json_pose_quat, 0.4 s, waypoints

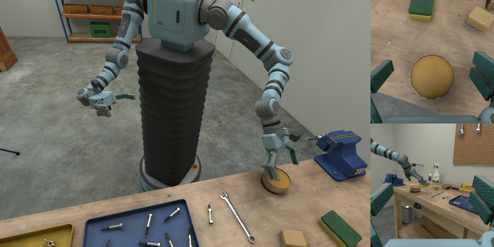R 438 29 189, 2 97 25, 100 -3 4, 120. L 318 645 89, 31 60 -74, 89 -46 0, 120. Camera 867 504 606, -70 -34 -63, -49 87 8
{"right": {"position": [0.438, 0.029, 0.189], "rotation": [0.542, -0.430, -0.438, -0.575], "gripper": 0.120}, "left": {"position": [0.318, 0.645, 0.089], "rotation": [0.187, -0.798, -0.483, -0.308], "gripper": 0.120}}

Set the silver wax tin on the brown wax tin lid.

{"left": {"position": [0.318, 0.646, 0.092], "rotation": [0.187, -0.798, -0.484, -0.306]}}
